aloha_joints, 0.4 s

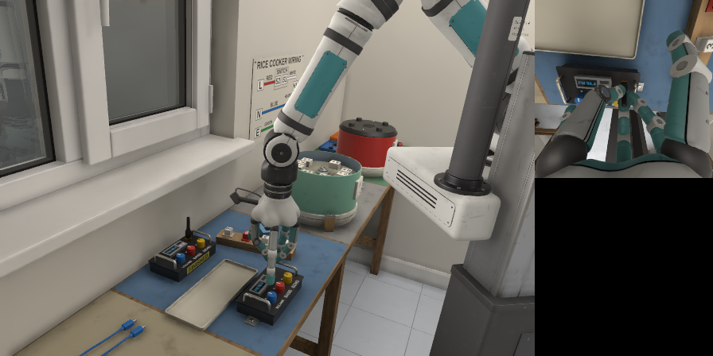R joints -80 40 115 1 25 165, 143 456 80, 0 -1 -100, 6 -100 1, 4, tips 0 -9 148, 89 -29 145, 7 8 148, -6 8 147, -89 -29 145. Torso joints 730. Base. Camera -634 648 579, 91 -19 -37, -18 -98 7
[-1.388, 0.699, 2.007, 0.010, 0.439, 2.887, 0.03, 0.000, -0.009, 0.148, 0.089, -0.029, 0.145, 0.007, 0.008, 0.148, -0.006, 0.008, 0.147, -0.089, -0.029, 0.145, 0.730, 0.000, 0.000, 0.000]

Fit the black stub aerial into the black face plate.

[-1.390, 0.698, 2.012, -0.002, 0.429, 2.810, 0.05, 0.000, -0.012, 0.147, 0.089, -0.029, 0.145, 0.007, 0.009, 0.148, -0.007, 0.010, 0.146, -0.089, -0.029, 0.145, 0.730, 0.000, 0.000, 0.000]
